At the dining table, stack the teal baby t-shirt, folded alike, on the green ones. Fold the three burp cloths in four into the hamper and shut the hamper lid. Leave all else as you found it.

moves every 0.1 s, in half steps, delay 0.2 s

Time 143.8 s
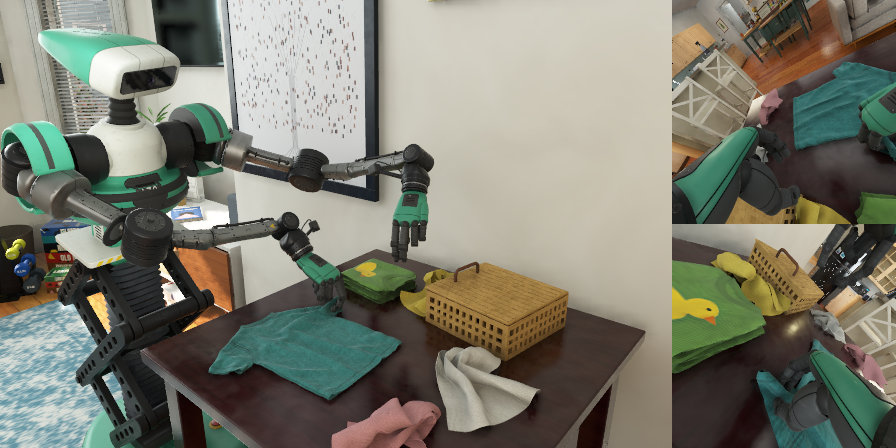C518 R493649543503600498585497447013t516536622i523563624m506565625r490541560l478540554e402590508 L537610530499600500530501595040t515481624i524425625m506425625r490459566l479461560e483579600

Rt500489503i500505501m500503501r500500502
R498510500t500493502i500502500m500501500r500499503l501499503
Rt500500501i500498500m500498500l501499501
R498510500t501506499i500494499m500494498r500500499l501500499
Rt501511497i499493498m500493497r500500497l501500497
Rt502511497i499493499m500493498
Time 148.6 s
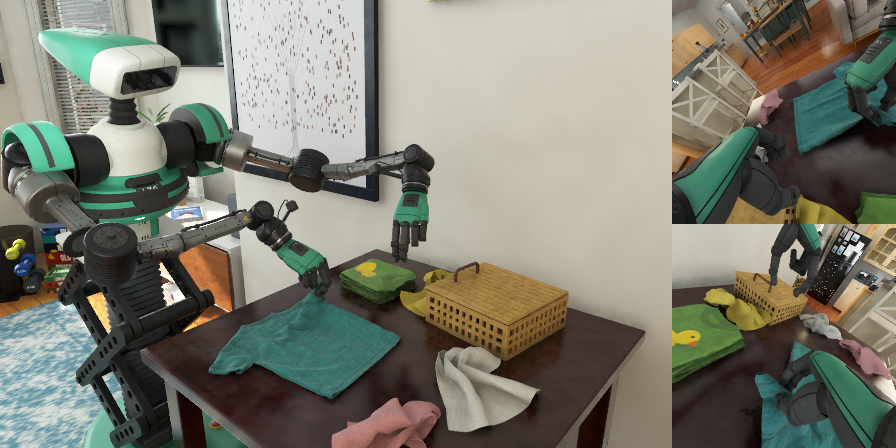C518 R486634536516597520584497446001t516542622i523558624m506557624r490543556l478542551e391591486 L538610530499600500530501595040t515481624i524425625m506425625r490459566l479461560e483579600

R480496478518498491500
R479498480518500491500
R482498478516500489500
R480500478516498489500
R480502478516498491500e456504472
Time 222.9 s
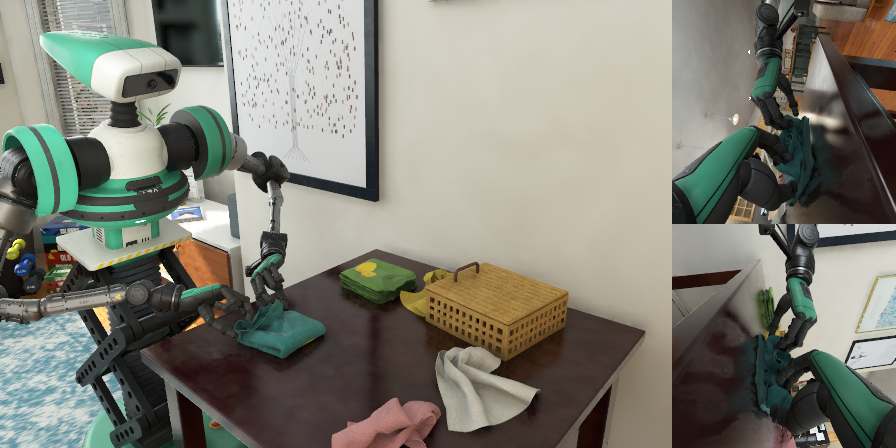C518 R443643509569561461569460560028t515525625i524569625m506569626r490541566l478539560e311621499 L464643532546561436553539575026t515474624i524433625m506433625r490459566l478461560e449593659

R478486500509504506500 L498488520506496511500
R483484493516506513500 L505484515511494518500
R486480489520508516500 L508480512513494521500
R486478487520508516500 L508478512512492523500
R486476487520508516500 L508478512512492523500e484496509
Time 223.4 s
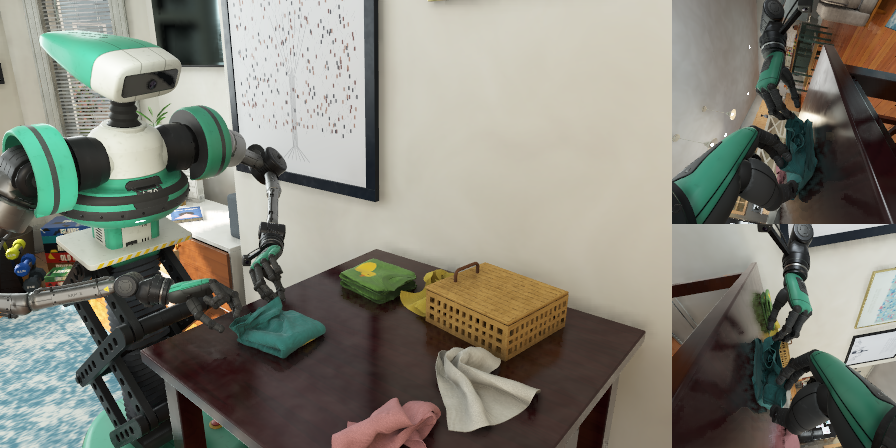C518 R437640510565566463573460556028t515525625i524569625m506569626r490541566l478539560e306618498 L463639538543567439548540578026t515474624i524433625m506433625r490459566l478461560e447588664

R488474488520508516500 L508476510513494521500e486500508
R488474488518506513500 L507474505513494519500e498498502
R490476488516506513500 L507476505511494518500e500498502
R494478489512506510500 L508480503508496514500e500498500
R496486491509504508500 L504486503506496509500
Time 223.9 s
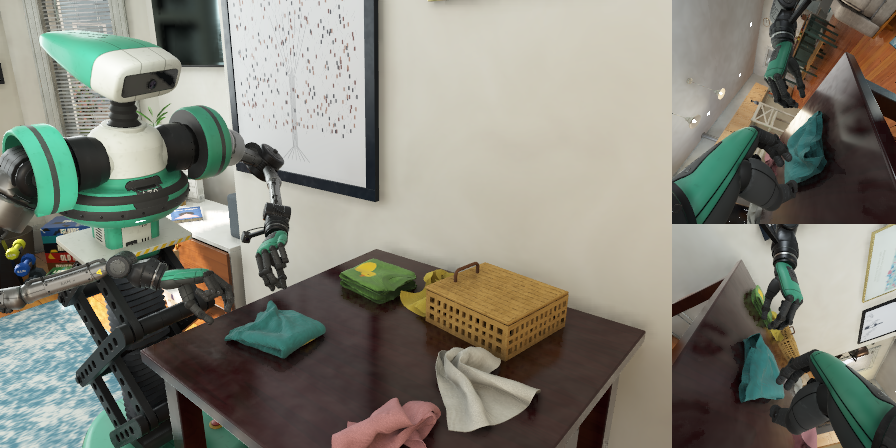C518 R433634507553580472581461544028t515525625i524569625m506569626r490541566l478539560e307615493 L464634541533580449536539585026t515474624i524433625m506433625r490459566l478461560e445586666

R497492495506502503500 L502492500
hold
L500502500500500500500
L500502500
R500502500t500498500i499502500m500502500 Lt500503500i500497500m500497500
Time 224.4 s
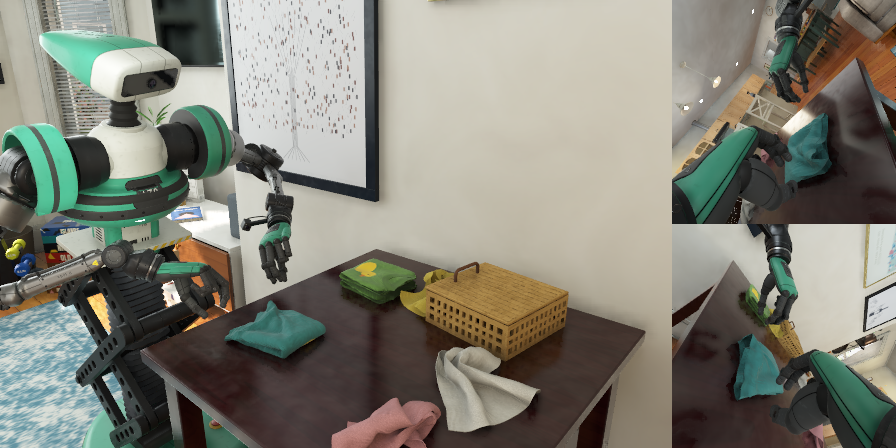C518 R431629505547585478585463538028t515525625i524569625m506569626r490541566l478539560e308615490 L465629542527585456530537588026t515474624i524433625m506433625r490459566l478461560e445586666

R497498493502502502500t500492500i499507500m500507500 L503500496501496504500t500509500i500491500m500491500
R494494487506504503500i500507500m500507500 L508496491505492507500t500512500i500488500m500489500
R493492481508508503500 L511492486506486509500
R492490476509510506500 L513488484506482511500i500496500
R491488472513510508500e506498491 L514488480508480514500
R490486468513512508500 L514490478510480514500
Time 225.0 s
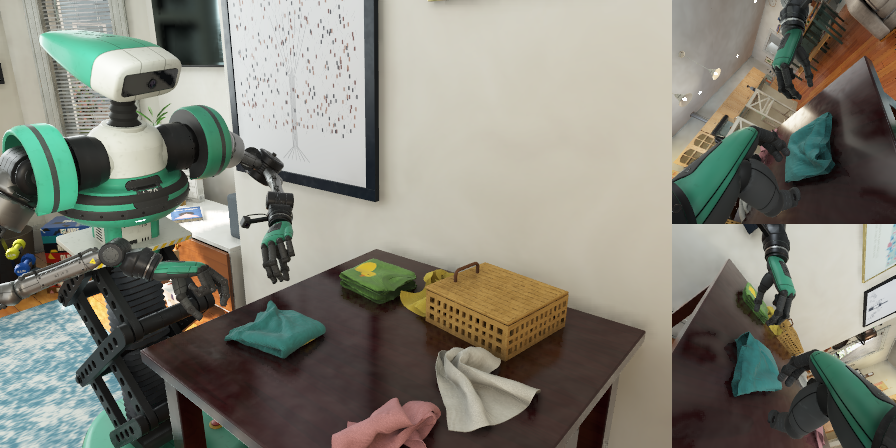C518 R430628502544587479587464534042t515518625i524576625m506576626r490541566l478539560e308614489 L466628541525588460523535591048t515484624i524422625m507422625r490459566l478461560e445591664

R490486466513512508500 L517492475512478514500
R492486464513512508500 L515494474509478516500
R494488464512512510500 L513494472509478516500
R495488462512512510500 L513496472510478514500
R495488460513514508500 L515498470510476514500
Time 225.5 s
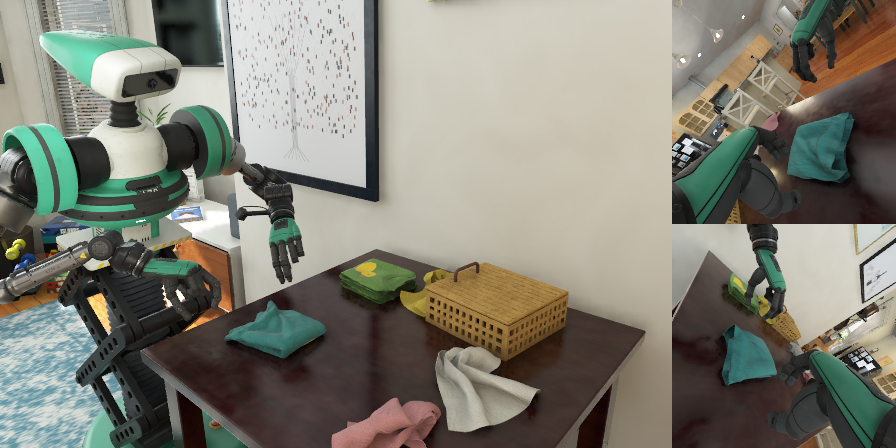C518 R428624495537592485592467521043t515518625i524576625m506576626r490541566l478539560e309612486 L470626536521594471502529596050t515486624i524421625m507421625r490459566l478461560e448602653

R495490462513514508500 L515498470509478516500
R495490462513512508500 L514498468509478516500
R495492460513512508500 L514500468510478514500
R495494460513512508500 L514502468512478514500
R497494461511514508500 L514502468512478514500
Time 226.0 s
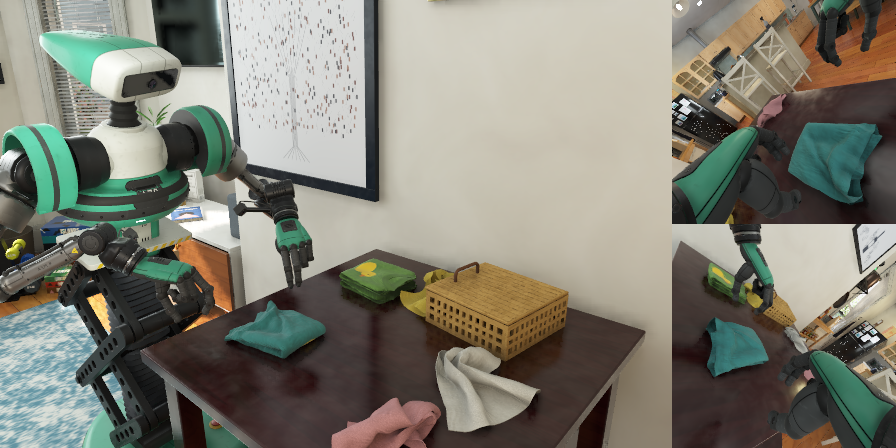C518 R426621484526596493597474505043t515518625i524576625m506576626r490541566l478539560e311611482 L474624527510598485475517595050t515486624i524421625m507421625r490459566l478461560e453611637

R499494461507516505500 L513504464510476512500
R499494459502520502500 L511510461511476508500
R499496459500522502500 L509516459513476508500
R500496457500522502500 L510520457513476508500
R502496456500520502500 L508526455511474508500
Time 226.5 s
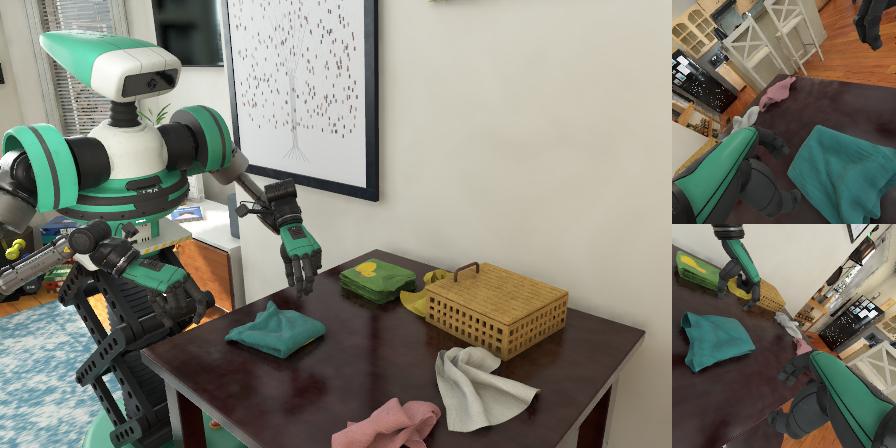C518 R425619473520598498597480489043t515518625i524576625m506576626r490541566l478539560e314610479 L477625518500600496453503588050t515486624i524421625m507421625r490459566l478461560e457615618

R504496456500520502500 L506530454511476506500
R505496460500520502500 L506530456511478506500
R504498464500518500500 L505528460509480506500
R503500470500514500500 L504524466507484505500
R502500478500510502500 L502518476506488503500
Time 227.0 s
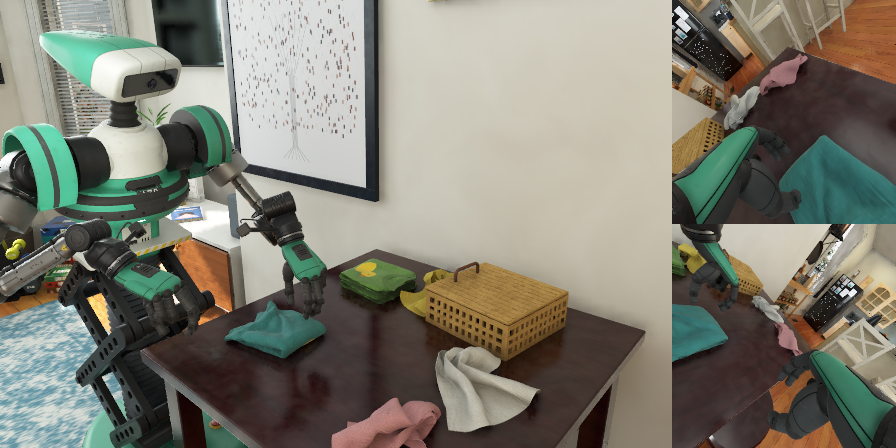C518 R425617461517598495594482470043t515518625i524576625m506576626r490541566l478539560e318610477 L479632506492599507435489575050t515486624i524421625m507421625r490459566l478461560e457616599

L502510486
R501500496 L501506496500498500500
R500502500
hold
hold
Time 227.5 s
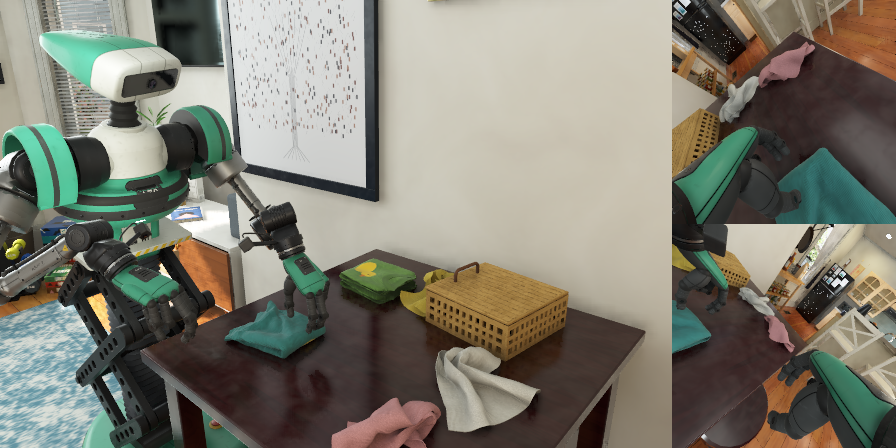C518 R426617456516599494591483463043t515518625i524576625m506576626r490541566l478539560e320610477 L480636501488599510428484568050t515486624i524421625m507421625r490459566l478461560e456616591

hold
L500508500
L500514500502502500500
L500524500
L500530500502502502500
L500534500504502503500
L500534500
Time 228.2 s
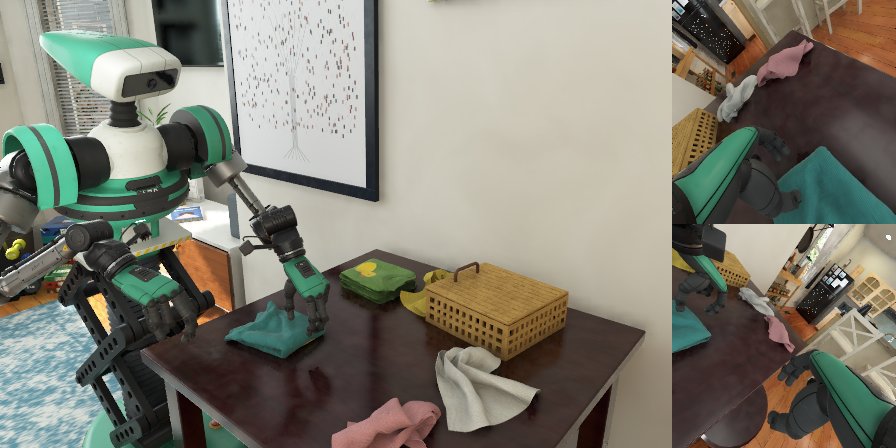C518 R426617456516599493591483463043t515518625i524576625m506576626r490541566l478539560e320610477 L480637501488599511429484568050t515486624i524421625m507421625r490459566l478461560e456616592

L500526500502500502500
L500518500
L500510498
hold
hold
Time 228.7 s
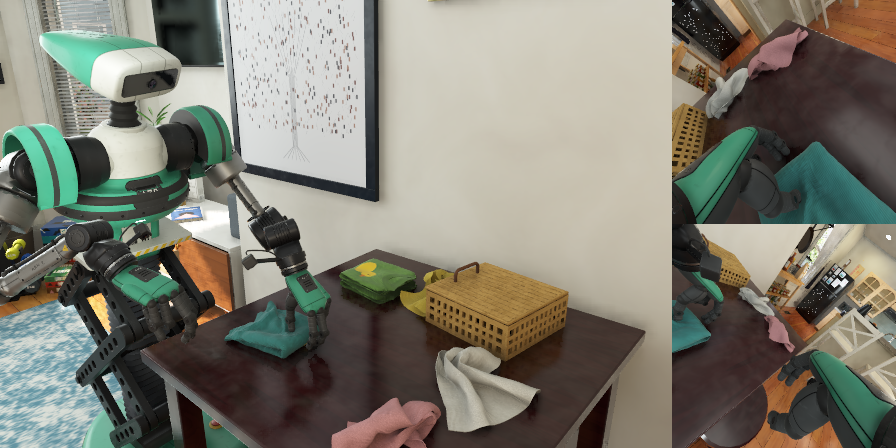C518 R426617456516599493591483463043t515518625i524576625m506576626r490541566l478539560e320610477 L480645501486598513430481568050t515486624i524421625m507421625r490459566l478461560e455617592

hold
L500504502
L500506502
L500508502
L500508502
L498508502
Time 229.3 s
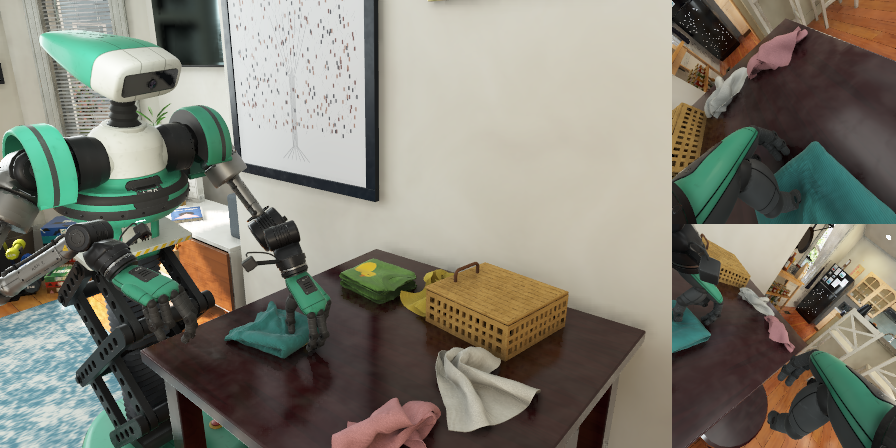C518 R426617456516599493591483463043t515518625i524576625m506576626r490541566l478539560e320610477 L480646501486598513430481568050t515486624i524421625m507421625r490459566l478461560e454617593

L498508500
L500508500
L500510502t500497500i500503500m500502500
L497510504t501494500i500502500l501500499
R500502500 L495508505t501488499i499505500m500505500r500500497l501500497
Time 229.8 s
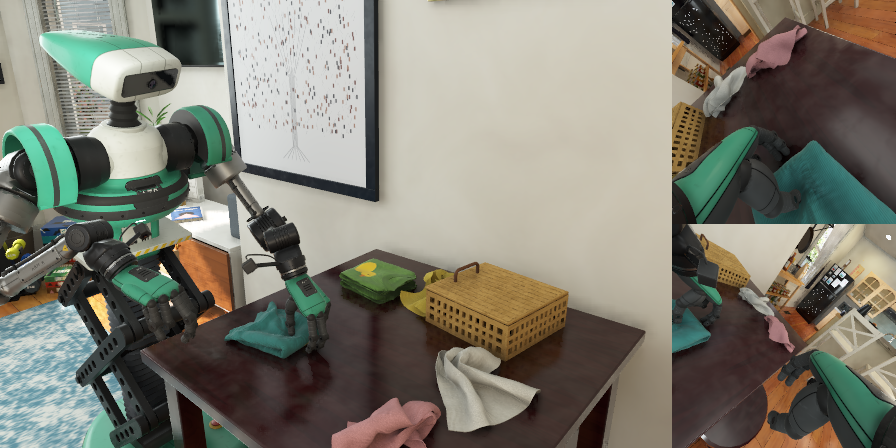C518 R426617456516599493591483463043t515518625i524576625m506576626r490541566l478539560e320610477 L480647501486598513430481568050t515486624i524421625m507421625r490459566l478461560e454617593

L495508505t501483497i499509499m500507498
L495508505t501485497i499509499m500507498r500500497l501500497
L495506505t501486497i500509499m500508499r500500497l501500497
L495504505t501488497i500507499m499507499
L497506506t501490497i500507499m499507499r500500497l500500498
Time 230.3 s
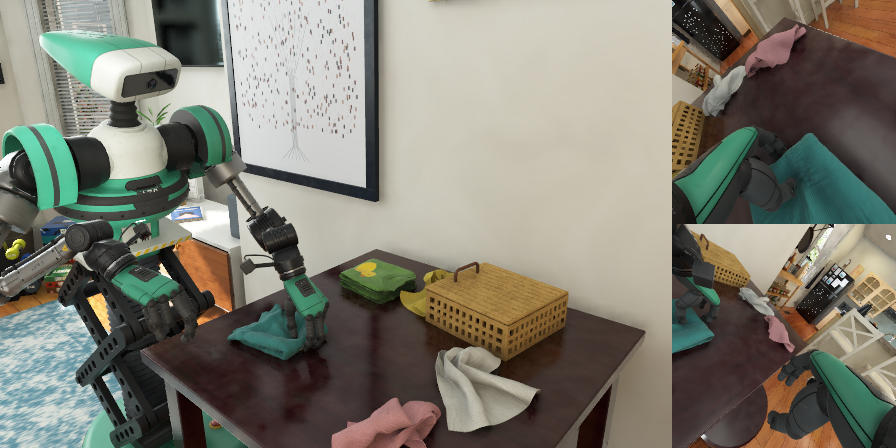C518 R426617456516599493591483463043t515518625i524576625m506576626r490541566l478539560e320610477 L478648502486598513430481568024t516469622i523430624m506430623r490459562l479461556e454618594

L497506506t500491498i499506499m500506499r500499497l500500498
L495504503i500505499m500505499l500500498
L495506503t500493498i500505499m500505499r500499498l500499498
L495508505t501493498i500505499m500505499r500499498
L495506505t501493498m500506499l500499499
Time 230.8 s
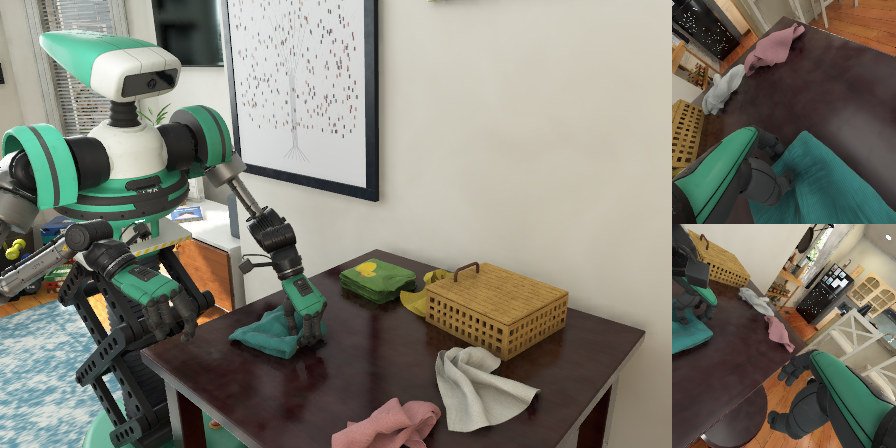C518 R426617456516599493591483463043t515518625i524576625m506576626r490541566l478539560e320610477 L477648503486598513430481568007t516460620i523439623m506437623r490459558l479461553e453618595

L495506505t501493498r499499499l500499499
L495508505t501492498i499505500m500506499r499499499
L495508505i499505499m500506498l500499499
L495508505t501491497i499506499m499507498
L495508505t501490497i499507498m499508498
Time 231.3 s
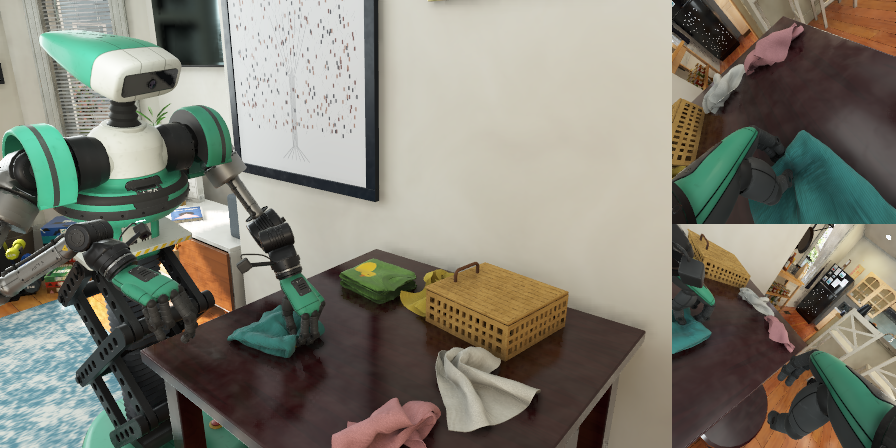C518 R426617456516599493591483463043t515518625i524576625m506576626r490541566l478539560e320610477 L476648504486598513430481568005t516459621i523440624m506438624r490458556l478459551e453619596

L495508505
hold
L497508504t501489496i499507498m500508497
hold
hold
hold
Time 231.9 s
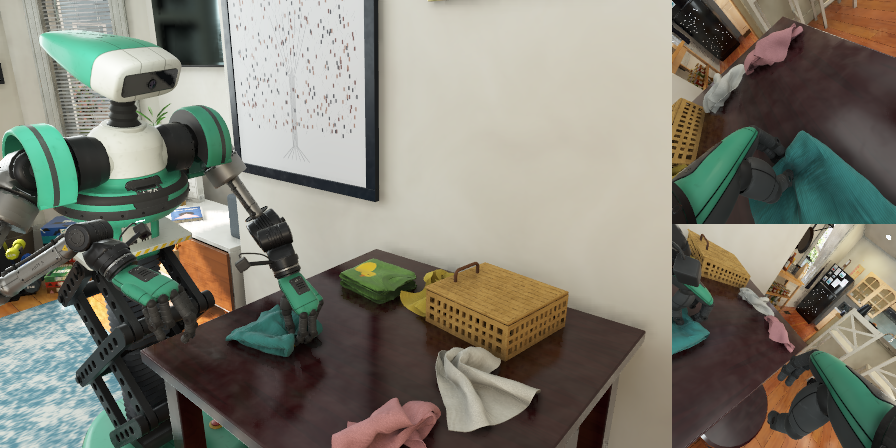C518 R426617456516599493591483463043t515518625i524576625m506576626r490541566l478539560e320610477 L476648505486598513430481569004t516459622i523441625m506439624r490457556l478458551e453619597

L497494504500500500500
L495486505498500498500i500508498
L495474507497500495500t501488496
L492462509497502495500m500508497
L490452508495502495500t501487495
L486448510493500495500t501486495i498508498m499509497
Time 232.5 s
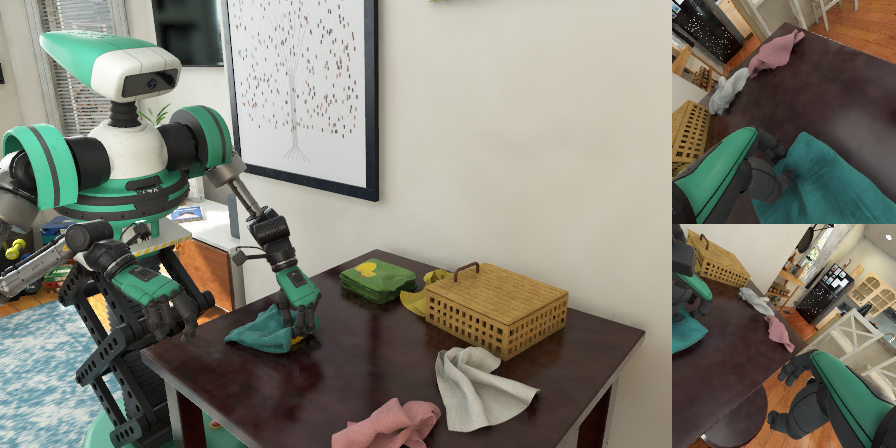C518 R426617456516599493591483463043t515518625i524576625m506576626r490541566l478539560e320610477 L475643506488599512429484569003t516459622i524442625m506440624r490457556l478458551e453619598

L483448517493500493500i498508497
L480448521492500490500m499509496
L482450519490500490500t501485494i499509497m500510496
L487450518492500490500
L494452513492500490500
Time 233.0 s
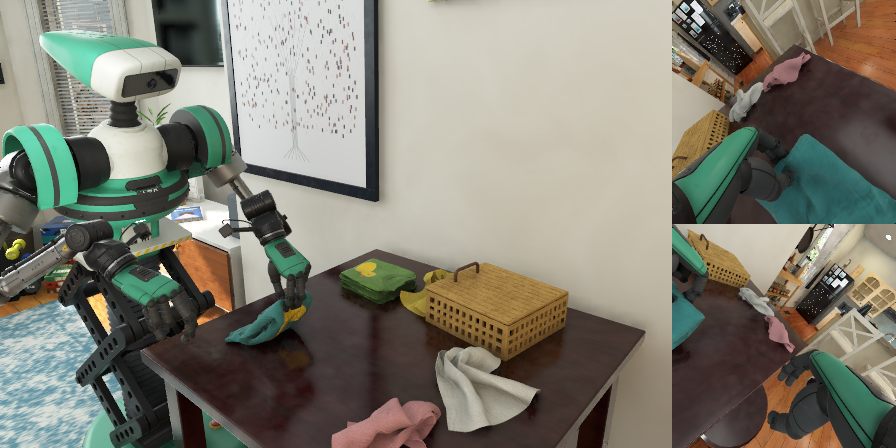C518 R426617456516599493591483463043t515518625i524576625m506576626r490541566l478539560e320610477 L471630509495600505429493570003t516459623i523442625m506441625r490457556l478458551e454619601

L502452513492500490500
L511452516491502492500
L517454519493502493500
L518458524493502493500
L520464524493502493500
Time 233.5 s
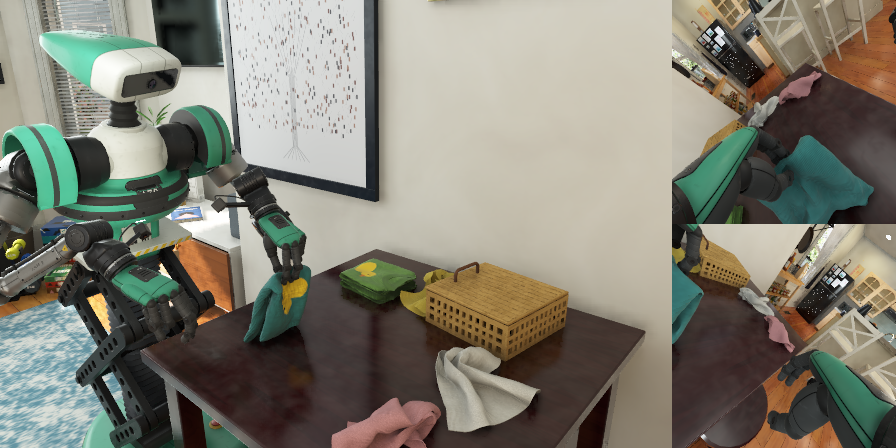C518 R426617456516599493591483463043t515518625i524576625m506576626r490541566l478539560e320610477 L471615514504600495430506571002t516459623i524443625m507441625r490457556l478458551e456618603

L518472522495500495500
L513480517496500497500
L507490507498500498500
hold
hold
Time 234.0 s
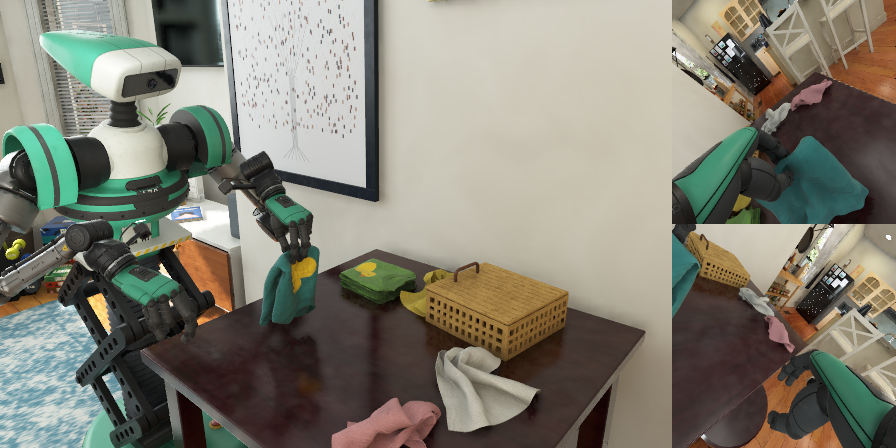C518 R426617456516599493591483463043t515518625i524576625m506576626r490541566l478539560e320610477 L475607519509599491431513571002t516459623i524443625m507441625r490457556l478458551e458616607

hold
hold
hold
hold
hold
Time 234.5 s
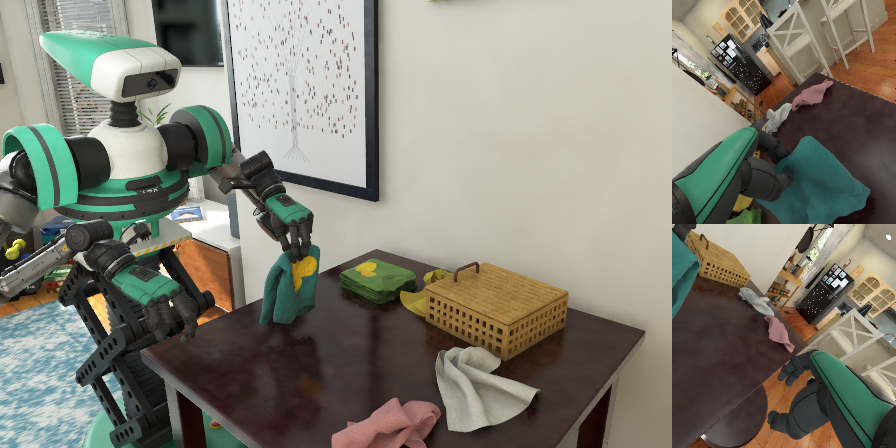C518 R426617456516599493591483463043t515518625i524576625m506576626r490541566l478539560e320610477 L476606519510599491431514571002t516459623i524443625m507441625r490457556l478458551e459616607

hold
L500502502
hold
hold
hold
hold
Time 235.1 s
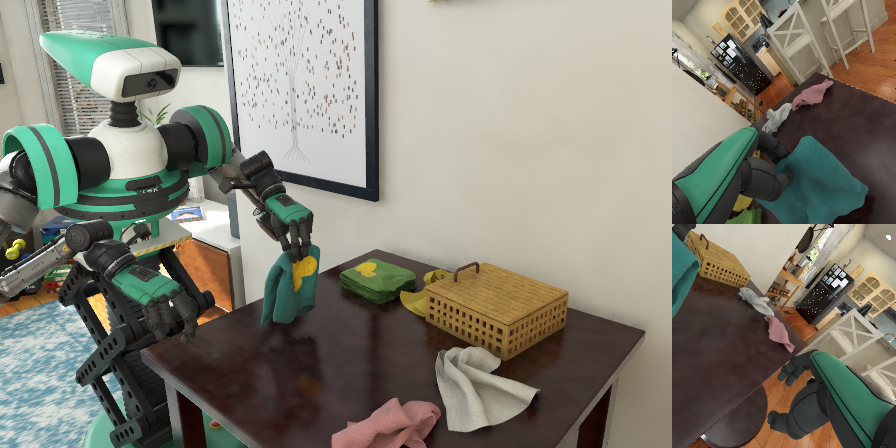C518 R426617456516599493591483463043t515518625i524576625m506576626r490541566l478539560e320610477 L476606519510599491431514571002t516459623i524443625m507441625r490457556l478458551e459616608

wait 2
L509498506498500500500
L520494512
L531492520496500497500e512488523
L538490525497502495500
L544486528497502495500
L547486531494500497500
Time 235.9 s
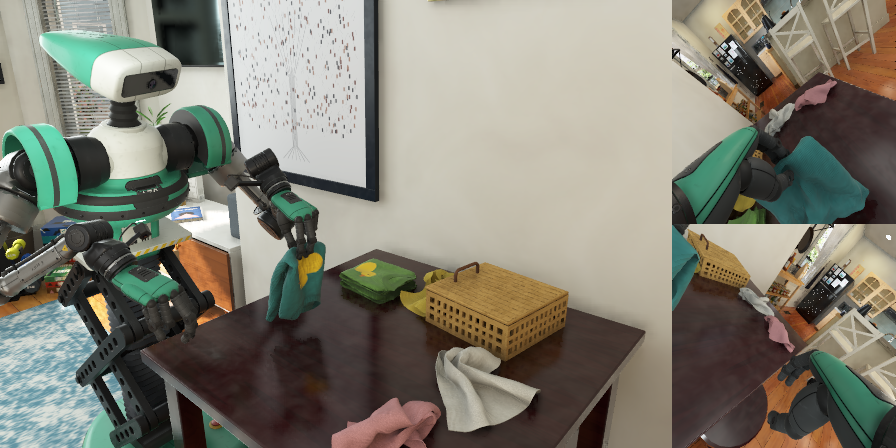C518 R426617456516599493591483463043t515518625i524576625m506576626r490541566l478539560e320610477 L480605521511599489431515570002t516459623i524443625m507441625r490457556l478458551e460615611

L549488531494500497500
L551488533497500495500
L551490533497500495500
L551492532495500495500
L551496532495500495500
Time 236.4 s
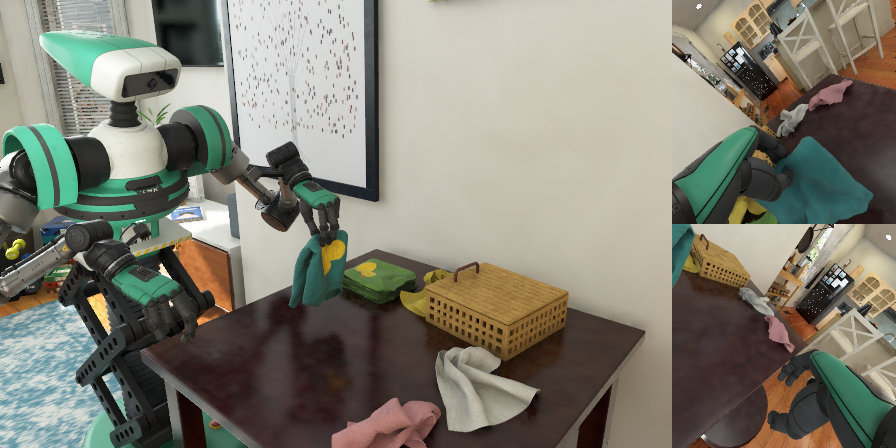C518 R426617456516599493591483463043t515518625i524576625m506576626r490541566l478539560e320610477 L493601529514598485432520570002t516459623i524443625m507441625r490457556l478458551e461612620

L549498533497500495500
L549500533497500495500
L551502533495500495500
L551502533495500495500
L551502533497500495500
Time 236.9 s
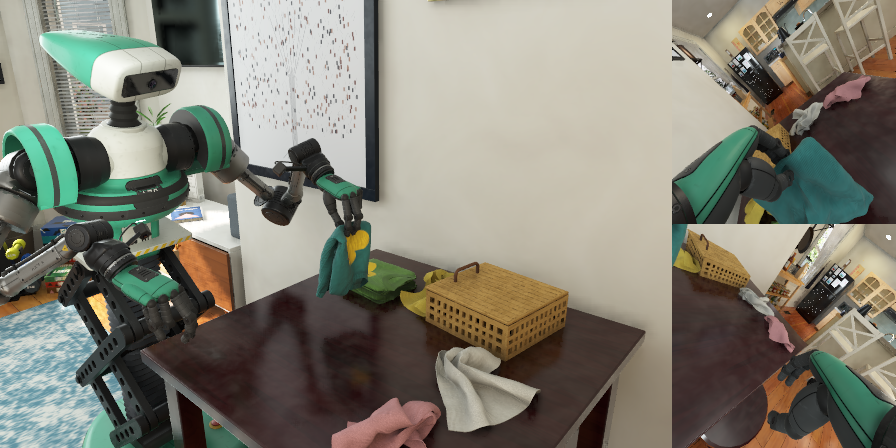C518 R426617456516599493591483463043t515518625i524576625m506576626r490541566l478539560e320610477 L506599537517597482433525570002t516459623i524443625m507441625r490457556l478458551e459611628

L551502533497500495500
L549502533497500495500
L549504533497500495500
L551504533497498495500
L551506533497498495500
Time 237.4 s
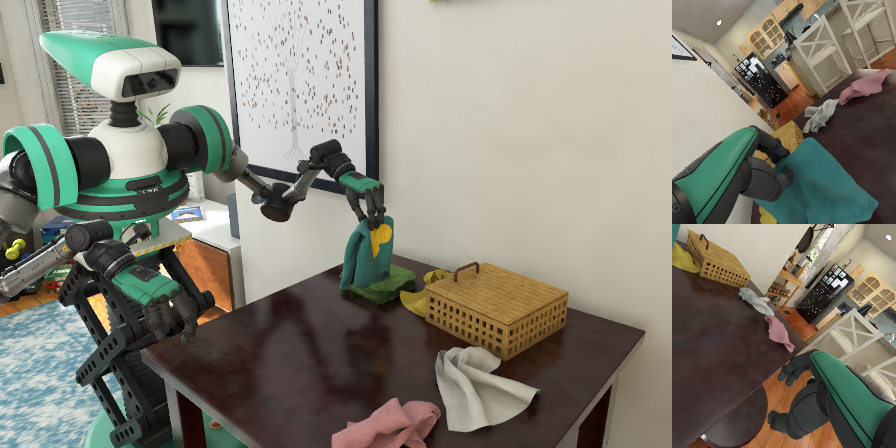C518 R426617456516599493591483463043t515518625i524576625m506576626r490541566l478539560e320610477 L520599546521595478434530569002t516459623i524443625m507441625r490457556l478458551e458610634

L549506533496500497500
L547504531496500497500
L542504528497500495500
L533504522497500495500
L523504516t501485494
